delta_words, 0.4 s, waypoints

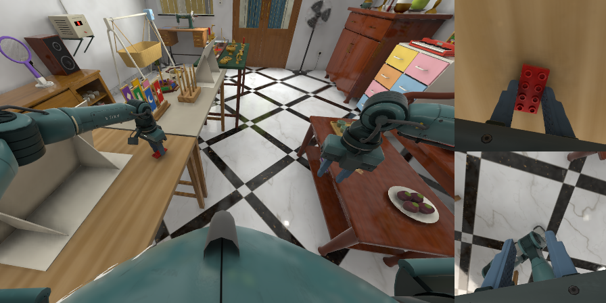R 299 364 256, 0 100 -1, 91 0 -43, 39. L -304 484 470, 0 100 1, -88 0 47, 31. Base. Head -1 46. Camera 509, 0 72 69, 100 0 0

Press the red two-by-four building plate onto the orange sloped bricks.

R right 0 L right 5 up 45 near 32 cw 15 close 31
